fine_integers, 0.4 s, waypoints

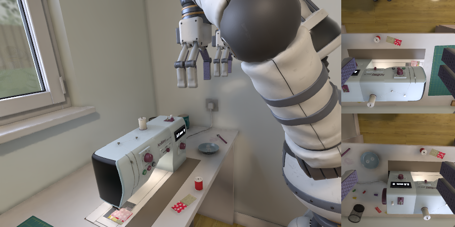R 286 -73 415, 3 1 -100, -3 100 1, 117. L 285 192 422, 0 0 -100, 0 100 0, 120. Camera 100 650 489, 49 -82 -28, -87 -49 -9
28584,-7293,41524,-429,31129,103,11662,28502,19179,42212,1,31407,-14,11997

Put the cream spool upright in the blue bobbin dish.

42290,-940,36018,-3396,28022,1067,5816,28528,19183,42200,0,31411,-13,11997
